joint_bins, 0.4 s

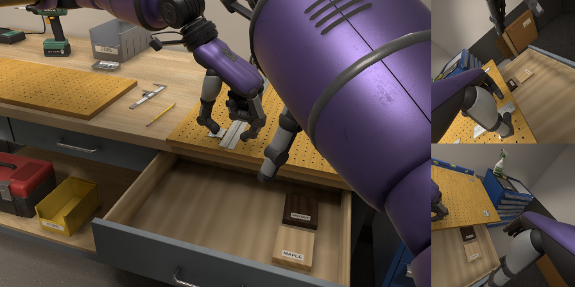R joints 88 42 -68 122 59 -98 78, 709 -199 1040, -2 7 -100, 100 -8 -2, 168, tips 26 -19 216, 37 182 218, 7 183 219, -22 184 213, -49 181 180. L joints 89 44 -85 112 72 -59 25, 725 138 912, -1 2 -100, -68 73 2, 31, tips 28 -43 201, 27 -124 207, 11 -76 130, -17 -70 115, -38 -68 104. Torso joints 402. Camera 287 -596 1400, 41 75 -52, 89 -46 4

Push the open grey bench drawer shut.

110 147 142 142 138 131 174 255 128 128 128 128 128 128 128 128 128 128 128 128 128 128 128 142 141 142 142 150 110 125 102 127 145 134 128 113 130 128 128 128 128 127 129 128 128 128 128
